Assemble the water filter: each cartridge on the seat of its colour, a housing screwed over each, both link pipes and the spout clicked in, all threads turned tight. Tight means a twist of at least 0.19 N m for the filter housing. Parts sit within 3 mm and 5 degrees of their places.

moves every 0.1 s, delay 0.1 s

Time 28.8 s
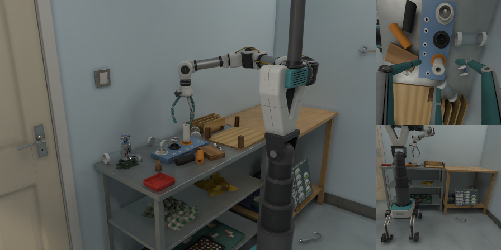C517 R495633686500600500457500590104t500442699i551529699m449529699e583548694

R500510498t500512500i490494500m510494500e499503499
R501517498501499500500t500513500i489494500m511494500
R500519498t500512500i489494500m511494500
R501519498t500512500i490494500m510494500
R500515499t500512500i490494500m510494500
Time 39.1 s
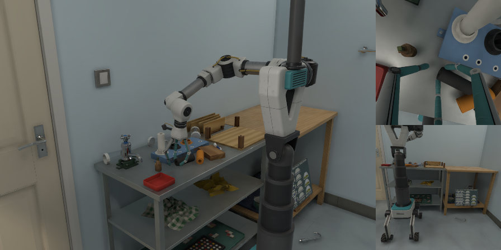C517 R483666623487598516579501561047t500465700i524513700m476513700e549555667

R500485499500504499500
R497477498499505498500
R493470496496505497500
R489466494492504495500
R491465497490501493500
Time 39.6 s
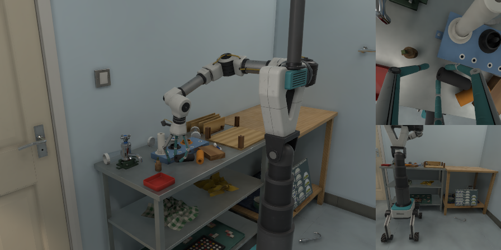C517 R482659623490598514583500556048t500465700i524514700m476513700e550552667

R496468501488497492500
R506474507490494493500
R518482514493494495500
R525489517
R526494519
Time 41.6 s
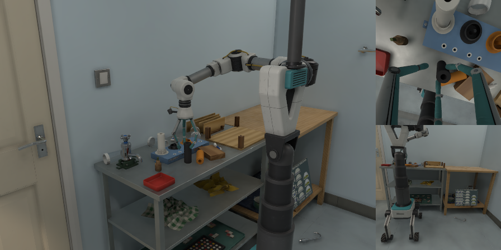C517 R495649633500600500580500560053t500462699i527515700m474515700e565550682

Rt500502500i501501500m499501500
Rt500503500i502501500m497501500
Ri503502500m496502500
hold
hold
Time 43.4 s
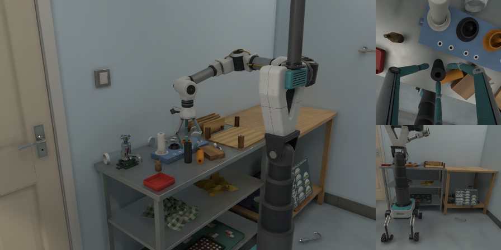C517 R498649636500600500579500561056t500466700i529517700m470517700e567549684

Rt500502500i497498499m503499499
Rt500506499i491495498m509495498
Rt500504500i498499500m503498500
Rt500505499i494497499m505497499
Rt500507498i490494497m509495497
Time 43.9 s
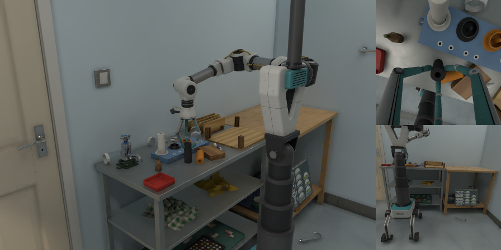C517 R498649636500600500579500561036t500475699i521512699m479512699e567549684

Rt500511496i483490494m516491494
Rt500511497
hold
R500495498
R500490499
R498480503500496500500
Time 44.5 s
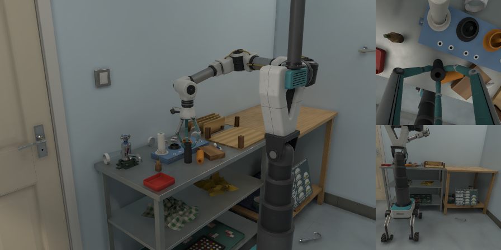C517 R498649635500600500579500561033t500476698i519511699m480511698e567549684

R493469511500490500500
R486463523500482500500
R479464536500474500500
R473469546500468500500
R470474553500465500500
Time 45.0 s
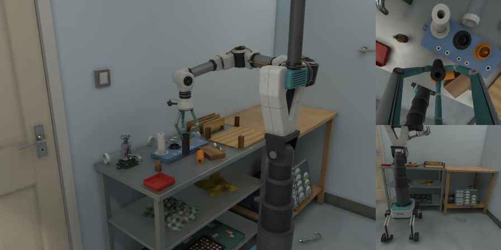C517 R493637644500600500564500577033t500476698i519511699m480511698e569545686

R470480554500465500500
R470486552501469500500
R475493543501475500500
R482501530501483500500
R490505517501490501500
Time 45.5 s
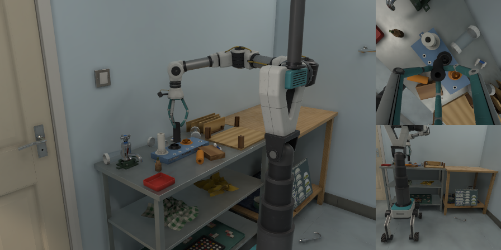C517 R481631665500600499526500597033t500476698i519511699m480511698e567547684

R496504507
hold
hold
hold
hold
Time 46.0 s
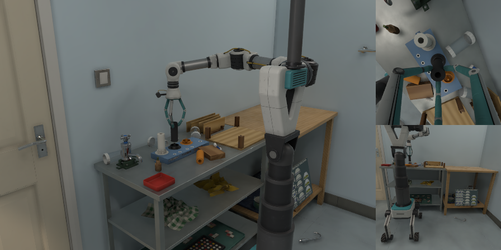C517 R479632668500600500520500598033t500476698i519511699m480511698e567548684

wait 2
R500505499
R500512499
R500520498
R500523498501500500500e497510498
R500521498
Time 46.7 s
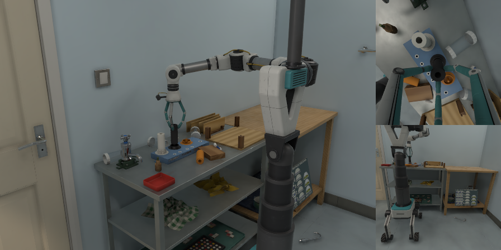C517 R479638668500600500520500598033t500476698i519511699m480511698e566551684

R500515498
hold
hold
hold
Rt500507498i488494496m511495497
R500498499t500502499i496498499m504498499
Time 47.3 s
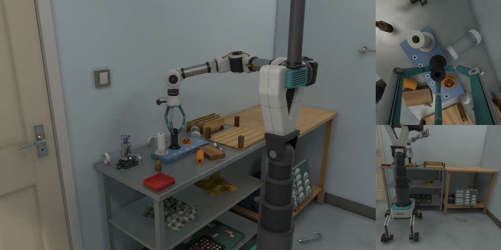C517 R479642668499600501520499598033t500476698i519511699m480511698e566552683

R500492499t500499500i501500500m499500500
R500485499t500499500i501500500m499501500
R501472498t500498500i502501500m498501500
R503462495t500498500i502501500m498501500
R508463488500499500500t500494500i506504500m495503500
R515473480500498499500t500493501i508505501m493504501
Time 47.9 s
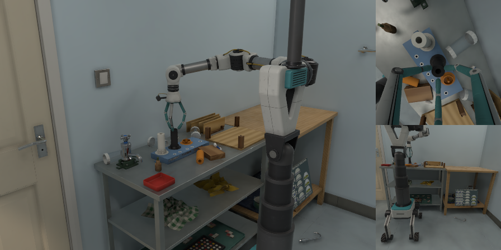C517 R479633668499600501520499598039t500473698i522513699m477513699e567546684

R524491469500497499500t500494501i507504500m494504501
R530507460500496499500t500496501i504502500
R534520455499495500500i502501500m498501500
R535528454499495500500
R535533455499495500500e507510506
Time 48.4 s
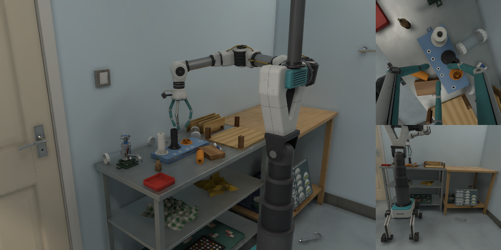C517 R490633654500600501515499599056t500465699i530517699m470517699e572545688

R535536455500494499500
R535537455500494499500
R534538455499495499500
R533536458499496500500
R530533461499496500500
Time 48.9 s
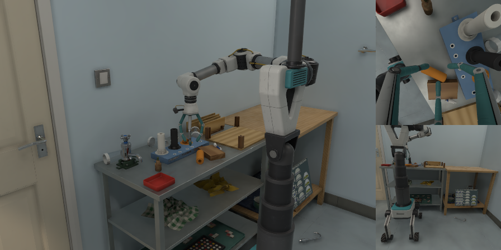C517 R504648637500600500507500600057t500465699i530517699m470517699e572551688

R523525469
R517518477
R509509487
R504504493
hold
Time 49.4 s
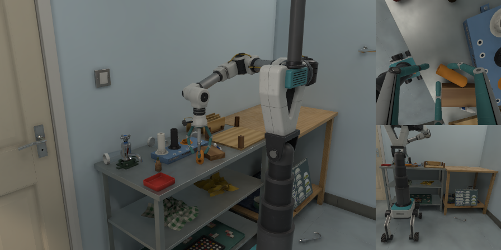C517 R512657626500600500504500600057t500465699i530517699m470517699e570555687

hold
hold
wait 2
R500504499
R501510499
R501518499
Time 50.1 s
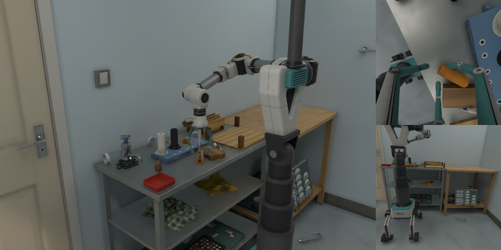C517 R512658626500600500504500600057t500465699i530517699m470517699e570556687

R501521498
R500520498
R500515498
hold
R500503499
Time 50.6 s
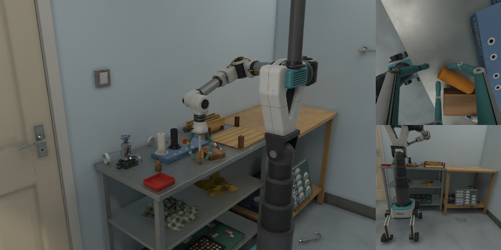C517 R513666626500600500504500600057t500465699i530517699m470517699e569560686

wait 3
Ri498499500m502499500
hold
hold
Ri498499500m502499500
Ri498499500
Rm502499500
Ri498499500m502499500
Ri498499500
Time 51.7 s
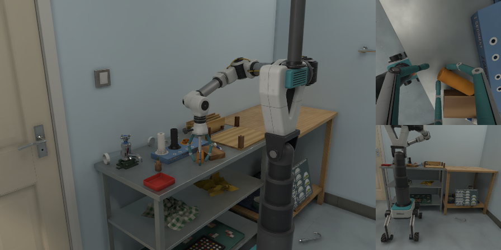C517 R513667626500600500504500600052t500465699i527516699m473515699e569560686

Ri498499500m502499500
Ri498499500
Ri498499500m502499500
Ri498499500
Ri498499500m502499500
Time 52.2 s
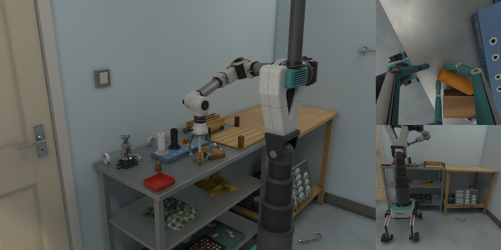C517 R513667626500600500504500600048t500465699i524514700m475514699e569560686

hold
R499497499m502500501
R498493500i498499500
R494487500m503500500
R488482499m505499499
R481478496i497499500
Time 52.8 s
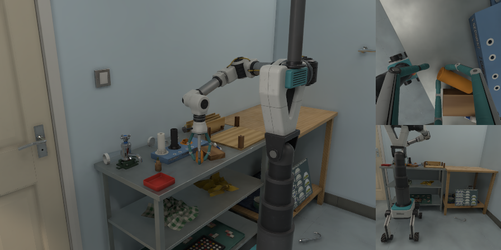C517 R511663626500600500504500600047t500465699i524514700m476514700e569559686

R476477493m505499499
R476475492
R479473490e485486488
R485472494
R492474502
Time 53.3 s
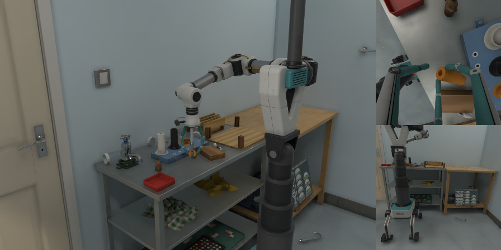C517 R502653624500600500504500600047t500465699i525514701m477513700e564554682

R497479513
R500485524
R502491529
R502495530
R502499526
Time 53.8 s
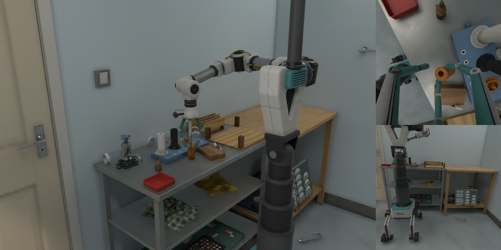C517 R502647633500600500504500600047t500465699i525513701m477513700e569550686

R501501521
R501502516
R500501511
R500501506
hold
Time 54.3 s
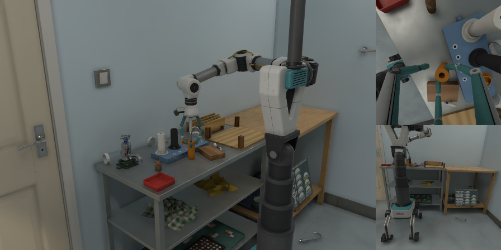C517 R502648640500600500504500600047t500465699i525513700m477513700e572551688

hold
R500500499
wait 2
Ri498500500m502500500
R500500499i500500501m500500501
R500501502t500499500i501501500m499501500
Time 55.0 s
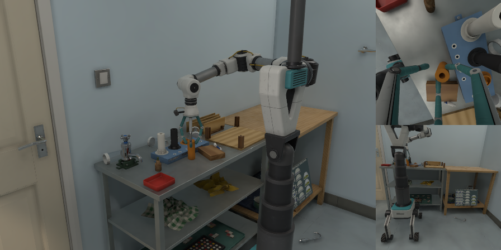C517 R502648640500600500504500600047t500465699i525514701m477513700e573551689

R500502505t500498500i501501500m499501500
R500503508t500497500i502501499m498501499
R501502508t500496500i503501500m497501500
R501501506t500498500i503502500m497502500
Rt500501500i503502500m496502500
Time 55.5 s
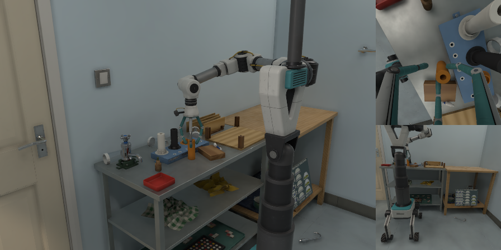C517 R502649643500600500504500600055t500461699i528515701m474515700e574552690

R500500500t500503500i503503499m496503499
Rt500503500i502502499
Rt500502500
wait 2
R500499501i499500500
R500499503
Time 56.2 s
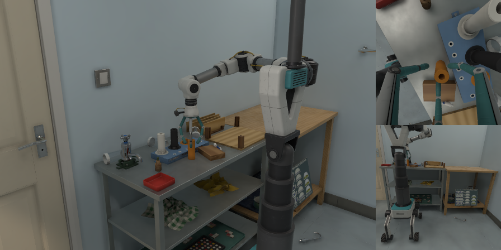C517 R502649644500600500504500600058t500465699i531518700m470518699e574552690

R500499505
R500499505
R500499504
hold
hold
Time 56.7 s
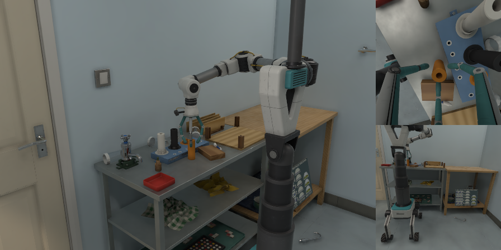C517 R502649646500600500504500600058t500465699i530518700m470518699e575552690

hold
Rt500503500i497498500m502499500
Rt500508500i492495500m507496500
Rt500511500i490494500m510494500
Rt500504499i495497498m504497499
Rt500508498i490494497m510494498
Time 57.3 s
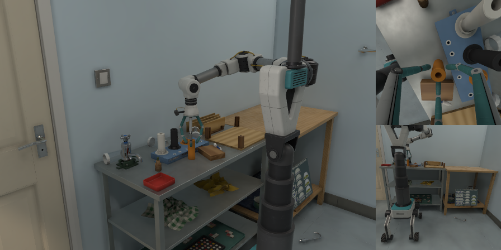C517 R502650646500600500504500600039t500474699i522513700m477513699e575552690

Rt500502500i499499500m502499500
Rt500504500i495497500m504498500
Rt500508498i489494497m510494497
Rt500512496i482490494m517490494
hold
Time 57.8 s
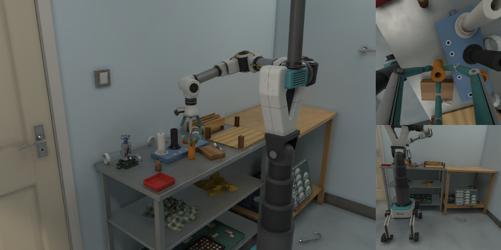C517 R502649646500600500504500600034t500477699i519511699m479512699e575552690

R500495499m516491495
R500489499
R500477502500501500500
R499464508500502500500
R496458522500504500500
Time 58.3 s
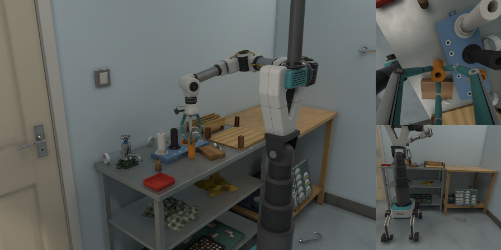C517 R502645647500600500505500600033t500477698i519511699m480512699e576549691

R493461538500505499500
R490470553500507499500
R489482562500508500500e513494506
R489490566500508500500
R489495566501507500500
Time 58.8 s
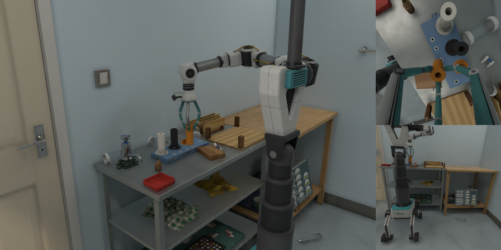C517 R498633665500600499513501599033t500477698i519511699m480512699e582545694

R491498557501505500500
R493499543501504500500
R496498526
R498498512
hold
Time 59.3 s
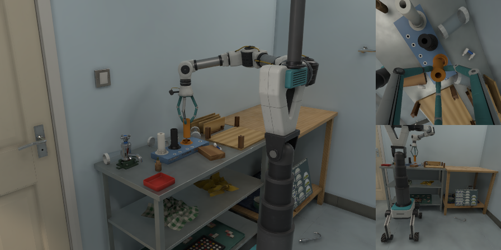C517 R495632685501600499520501598033t500477698i519511699m480512699e583546694

hold
hold
hold
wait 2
R499505498501500501500
R499512498502500501500
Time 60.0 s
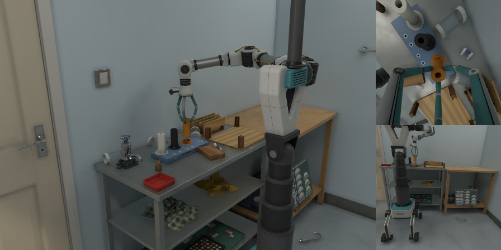C517 R495632686500600500520500598033t500477698i519511699m480512699e583546694

R500520498
R500523498
R500520498
R500514498
R500507498
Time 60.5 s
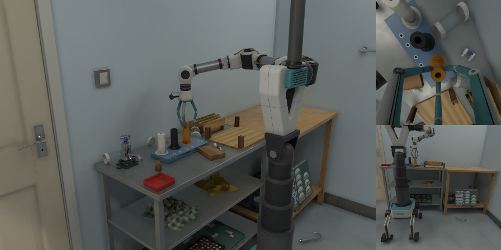C517 R495641686500600501520499598033t500477698i519511699m480512699e582550694

hold
R500500499t500510498i483491494m516492495
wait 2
R500499498t500505499i491496497m508496498
R500497498t500500499i500500501m500499500
R500492498t500499500i501500500m499500500
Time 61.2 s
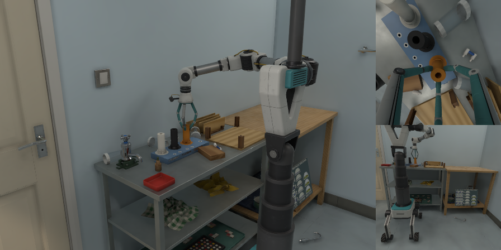C517 R495642686500600501520499598033t500477698i519511699m479512699e582551694

R500485499t500498500i501500500m499501500
R500473500500499500500t500498500i501501499m499501500
R502465502499499499500t500497500i502501500m498501500
R506467511497498499500t500491500i509505500m493504500
R511476522494497498500t500486501i514508501m488507501
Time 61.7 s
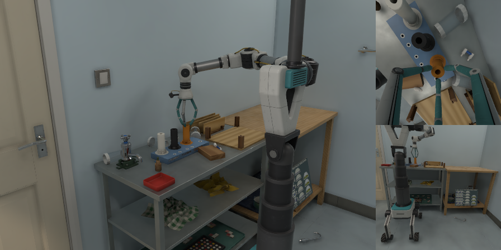C517 R495634687500600501519499598040t500473698i522513699m477513699e583546694

R518492536491494497500t500482501i517510500m485509500
R523508546488492496500t500488501
R524523549486491496500
R523535547485491496500i502501500m498501500
R518544536486491497500
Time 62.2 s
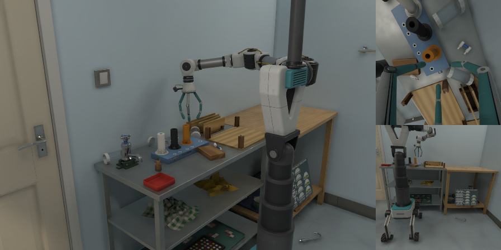C517 R503634702505599486510514599079t500454700i540523699m461523699e586554696

R512547525489492498500
R507540513492494498500
R503529505
R501516501
hold
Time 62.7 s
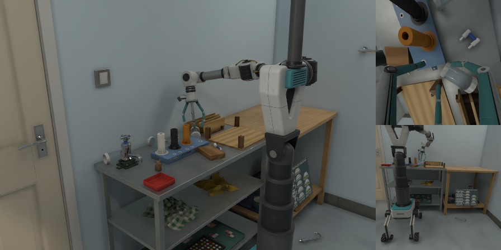C517 R507651710511596472502528596079t500454700i540523699m460523699e580566692

hold
R501499498500500500500
hold
hold
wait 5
R502505497
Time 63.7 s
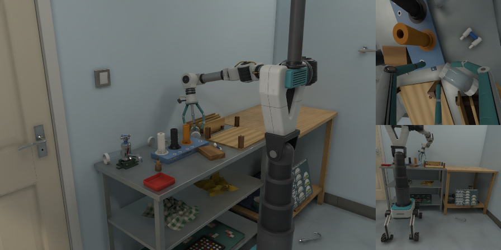C517 R507652710511595472502528596079t500454700i540523699m460523699e579566692

R503512496500499500500
R504521494500498500500
R504525494
R504523494
R503518495
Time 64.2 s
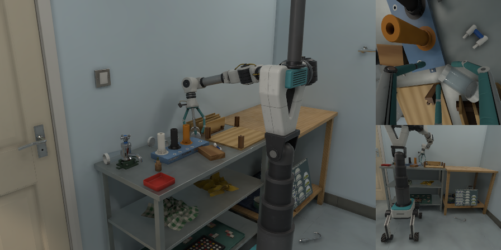C517 R509660709511595472500528596079t500454700i540523699m460523699e580570692

R502510497
hold
hold
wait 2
Ri497498500m503498500
hold
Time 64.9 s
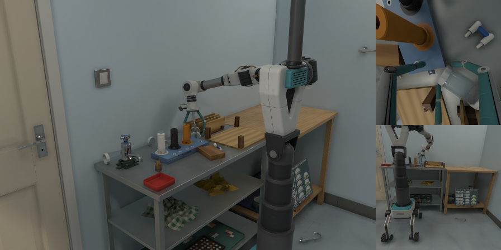C517 R509663709511595472500528596078t500454700i540523699m461523699e580572691

Ri497498500m503498500
Ri497498500m503498500
Ri497498500m503498500
Rm503498500
Ri497498500m503499500
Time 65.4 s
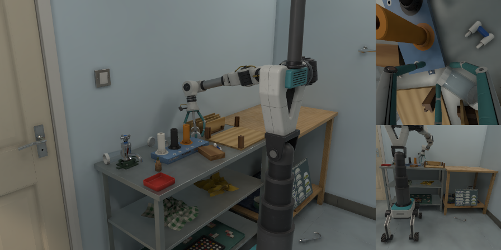C517 R509663709511595472500528596071t500454700i535520699m465520699e580572691

Rm503499500
Ri497499500m503499500
Ri497499500
Rm503499500
Ri496500500m504499500
hold
Ri495500500m505499500
R500496498
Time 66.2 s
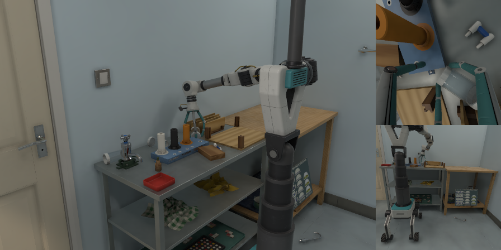C517 R509663709511595472500528596069t500454700i534519700m467519700e580572691

R500492499500499501500
R500485498501498501500
R499478496501497501500
R497472490504497502500
R495469484507497504500e516475512
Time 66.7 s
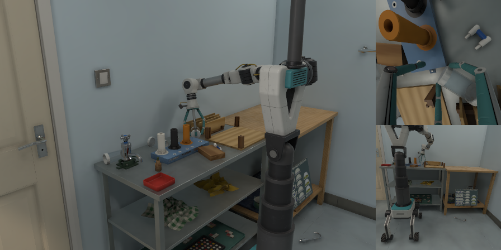C517 R508657708510596474497526596070t500454700i533522700m467519700e582568693

R494468478511498505500e521470514
R493470477515500507500
R493475484516501507500
R494481497515502506500
R496487513511502504500
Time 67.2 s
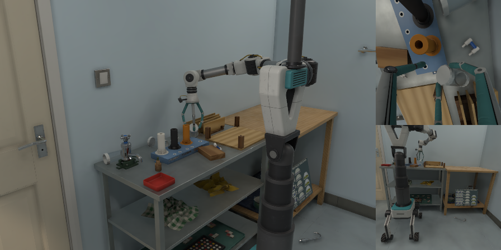C517 R505647703502600493495507600069t500454700i534520700m467519700e591556698

R497492525507502502500
R499496530
R500499530
R500501525
R500503520
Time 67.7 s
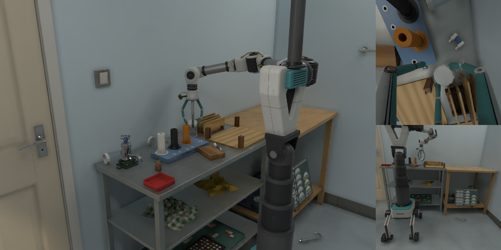C517 R504645715500600499497501600069t500454700i533520700m467518700e590555698

R500503514
R500503509
R500503505
hold
hold
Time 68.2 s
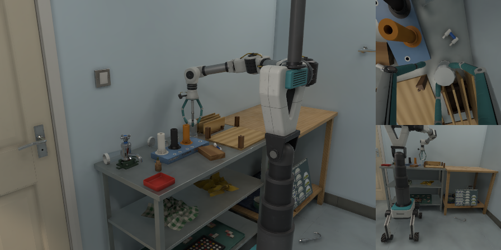C517 R504645720500600500497500600069t500454700i533520700m467518700e589556698

hold
R501501498500500500500
hold
Ri497499500m504500500
Ri499500500m501500500
Ri501500500m499500500
R500501497t500498500i501501500m499501500
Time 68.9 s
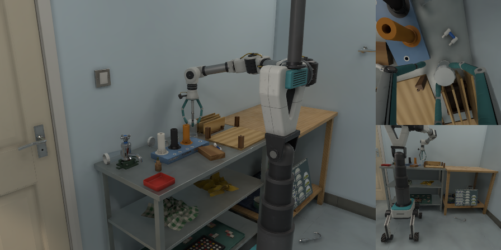C517 R504646720500600500497500600070t500454700i534520700m466519700e589556698

Rt500497500i502501500m498501500
Rt500499500
R500498499t500501500
R500498503t500503500i504502500m496503500
R500497508t500503500i503502500
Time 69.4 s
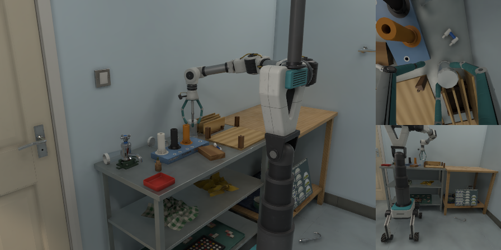C517 R504646720500600499497501600074t500453700i536521700m464520700e589556698

R500496511
R500496512
hold
hold
R500498500
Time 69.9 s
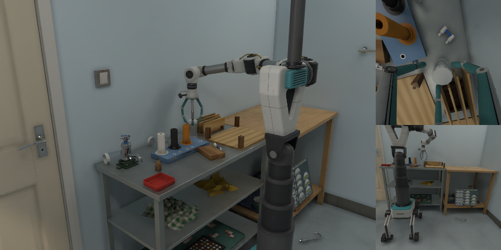C517 R504645725500600499497501600077t500455700i538523700m461522700e588556697

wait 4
R501499502501500500500
R502499506
R502499509
R502499509
hold
